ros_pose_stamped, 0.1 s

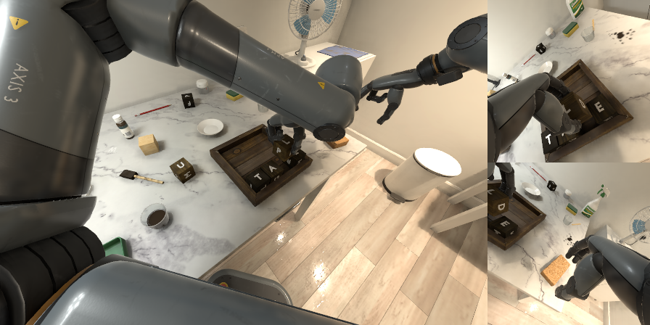R 635 -259 159, -1 0 -100, 65 76 -1, 64, tips 17 7 124, 27 87 125, 6 87 125, -13 40 67. L 495 -24 111, -7 -10 -99, -63 -77 12, 47, tips 17 -13 124, 26 -77 125, 6 -77 125, -14 -43 57. Base. Head 13 50. Camera 126 17 442, 63 14 -76, 22 -98 0
right_pose: {position: {x: 0.6353, y: -0.2593, z: 0.1594}, orientation: {x: -0.346, y: -0.938, z: 0.004, w: 0.005}}
right_gripper: {position: 0.0638}
right_thumb: {thumb_x: 0.0166, thumb_y: 0.0066, thumb_z: 0.1235}
right_index: {index_x: 0.0272, index_y: 0.0868, index_z: 0.1248}
right_middle: {middle_x: 0.0056, middle_y: 0.0870, middle_z: 0.1246}
right_ring: {ring_x: -0.0131, ring_y: 0.0401, ring_z: 0.0667}
left_pose: {position: {x: 0.4947, y: -0.0243, z: 0.1113}, orientation: {x: 0.939, y: -0.337, z: -0.014, w: 0.059}}
left_gripper: {position: 0.0469}
left_thumb: {thumb_x: 0.0172, thumb_y: -0.0133, thumb_z: 0.1237}
left_index: {index_x: 0.0262, index_y: -0.0766, index_z: 0.1246}
left_middle: {middle_x: 0.0056, middle_y: -0.0768, middle_z: 0.1246}
left_ring: {ring_x: -0.0136, ring_y: -0.0430, ring_z: 0.0568}
base: {forward: 0.0000, left: 0.0000, turn_left: 0.000}
head: {pan: 0.219, tilt: 0.866}

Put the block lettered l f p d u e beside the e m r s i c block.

right_pose: {position: {x: 0.6350, y: -0.2593, z: 0.1593}, orientation: {x: -0.346, y: -0.938, z: 0.004, w: 0.005}}
right_thumb: {thumb_x: 0.0166, thumb_y: 0.0069, thumb_z: 0.1235}
right_index: {index_x: 0.0274, index_y: 0.0864, index_z: 0.1248}
right_middle: {middle_x: 0.0056, middle_y: 0.0871, middle_z: 0.1247}
right_ring: {ring_x: -0.0131, ring_y: 0.0404, ring_z: 0.0667}
left_pose: {position: {x: 0.4926, y: -0.0238, z: 0.1078}, orientation: {x: 0.940, y: -0.337, z: -0.016, w: 0.057}}
left_gripper: {position: 0.0318}
left_thumb: {thumb_x: 0.0181, thumb_y: -0.0237, thumb_z: 0.1227}
left_index: {index_x: 0.0263, index_y: -0.0713, index_z: 0.1238}
left_middle: {middle_x: 0.0056, middle_y: -0.0719, middle_z: 0.1236}
left_ring: {ring_x: -0.0134, ring_y: -0.0425, ring_z: 0.0571}
